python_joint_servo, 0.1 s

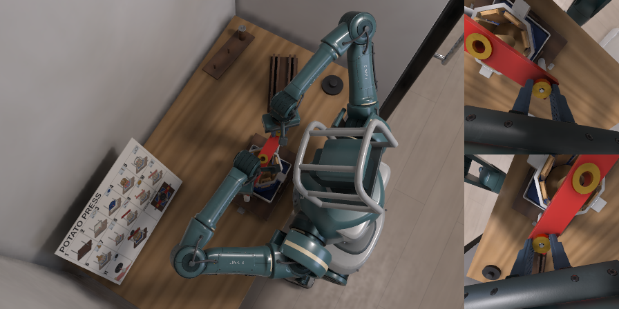R joints 146 37 -118 131 -49 72 123, 283 -122 216, 0 0 -100, 72 69 0, 27. L joints 112 34 -83 128 -64 94 -62, 287 88 217, 0 0 -100, -38 92 0, 29. Torso joints 339. Base. Camera 97 436 1607, 19 -28 -94, -87 -50 -3
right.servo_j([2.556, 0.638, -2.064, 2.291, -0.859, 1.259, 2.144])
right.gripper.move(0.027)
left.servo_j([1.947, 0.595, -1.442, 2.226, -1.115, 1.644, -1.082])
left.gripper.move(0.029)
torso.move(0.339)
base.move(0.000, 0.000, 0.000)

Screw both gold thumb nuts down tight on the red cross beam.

right.servo_j([2.642, 0.592, -2.158, 2.297, -0.799, 1.181, 2.580])
right.gripper.move(0.018)
left.servo_j([1.871, 0.587, -1.372, 2.227, -1.139, 1.695, -1.545])
left.gripper.move(0.019)
